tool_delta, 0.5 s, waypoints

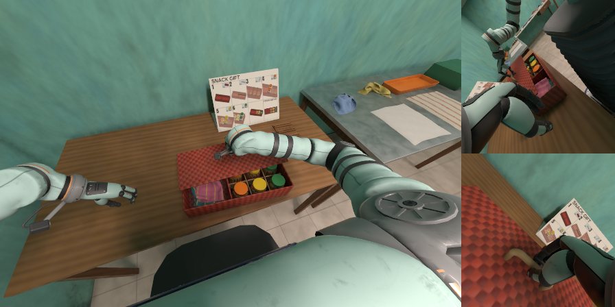R 3 506 384, 1 100 -1, -24 1 97, 3, tips 13 31 103, 18 46 105, 4 46 105. L -317 464 161, 0 100 0, -93 0 -37, 25, tips 13 -20 105, 18 -58 105, 3 -58 105. Base. Head -17 52. Camera 687, 1 80 60, 100 -1 0

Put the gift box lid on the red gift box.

R495462501500500501497t501509497i500492497m500496499 L500500500500500500501t500500500i500500500m500501500 B500500500
